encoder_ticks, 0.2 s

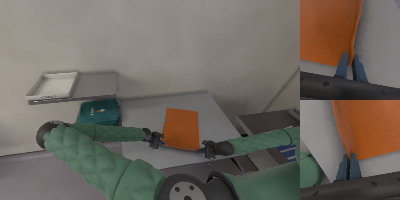R joints 54 52 -104 134 -164 58 25, 478 -89 33, 40 35 -85, 90 -31 30, 4. L joints 79 57 -123 119 84 -20 118, 557 169 30, 6 -63 -77, -90 30 -31, 13. Torso joints 831. Base. Camera 31 334 966, 73 -9 -67, -10 -99 2
2666,2639,870,3569,181,2710,2338,4,2945,2699,649,3397,3001,1816,3394,13,831,0,0,2048

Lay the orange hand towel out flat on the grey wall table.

2670,2638,870,3572,201,2711,2335,18,2947,2701,648,3401,2987,1809,3408,19,831,0,0,2048
